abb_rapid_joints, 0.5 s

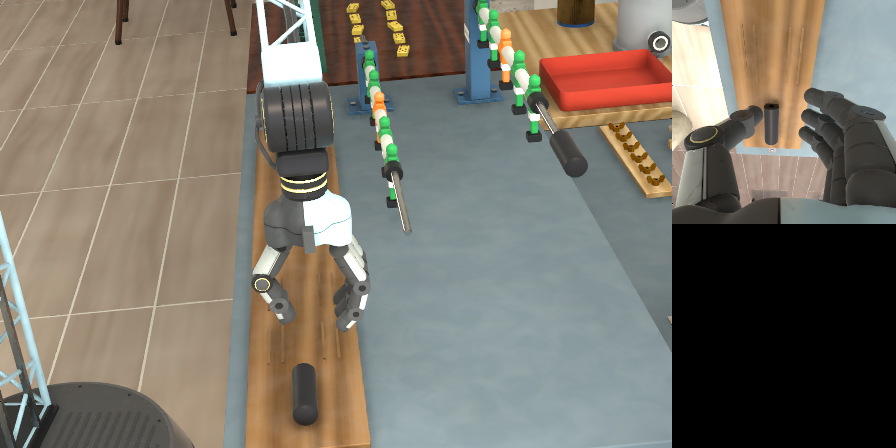R joints -4 102 -68 79 98 67 -87, 663 -412 105, -1 0 -100, 99 14 -1, 52, tips 0 -41 176, 30 34 178, 0 34 178, -30 34 178. Torso joints 878. Camera 853 -1588 873, -11 87 -48, 99 9 -8
MoveAbsJ [-3.8,101.7,-67.8,79.3,97.8,66.7,-87.3], vmax, fine, tool0;
g_MoveTo 52.2;
Set_thumb [0.0,-41.0,175.7];
Set_index [30.3,34.3,178.0];
Set_middle [0.0,34.5,178.2];
Set_ring [-30.3,34.4,178.0];
Set_torso [878.3];

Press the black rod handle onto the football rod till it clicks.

MoveAbsJ [6.2,105.6,-69.5,68.2,97.7,65.8,-86.3], vmax, fine, tool0;
g_MoveTo 51.8;
Set_thumb [0.0,-39.2,175.8];
Set_index [30.3,36.2,178.4];
Set_middle [0.0,36.4,178.5];
Set_ring [-30.3,35.9,178.4];
Set_torso [879.1];
